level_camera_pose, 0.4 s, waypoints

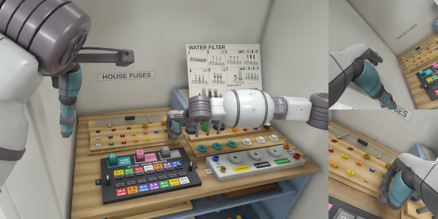R 72 616 795, -16 99 1, -27 -5 96, 0, tips 24 46 133, 28 66 136, 9 54 88. L -191 240 400, -19 96 18, 34 24 -91, 119, tips 22 14 152, 30 -130 154, 6 -130 154. Base. Camera 650, 4 52 85, 100 -7 0
R518654449484599501473495596000t500500500i500500500m500500500 L452560350481596518534524409119t500500500i500500500m500500500 B500500500

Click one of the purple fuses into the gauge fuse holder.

R517645439485599500474496597001t501507497i501494497m500500497
